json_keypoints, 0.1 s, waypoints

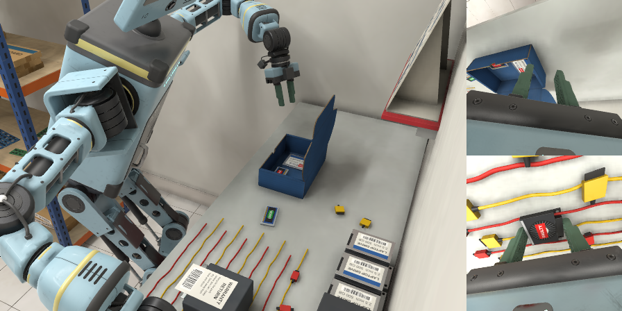R 336 -691 14, 20 -7 -98, 31 95 0, 59. L 483 249 157, 23 -26 -94, 76 65 1, 36. Base. Camera 477 -1034 806, -11 82 -57, 99 14 -1
{"right": {"points": [311.8, -682.9, 131.2, 323.5, -728.4, 13.9, 347.9, -653.0, 13.8]}, "left": {"points": [455.5, 279.8, 269.5, 504.5, 267.1, 157.1, 461.7, 230.6, 156.6]}, "base": [0.0, 0.0, 0.000]}

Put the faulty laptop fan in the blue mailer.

{"right": {"points": [311.9, -682.5, 161.2, 324.7, -725.8, 44.1, 346.5, -655.6, 43.6]}, "left": {"points": [454.9, 279.7, 269.6, 504.8, 266.5, 157.6, 462.3, 229.7, 157.2]}, "base": [0.0, -0.1, 0.000]}
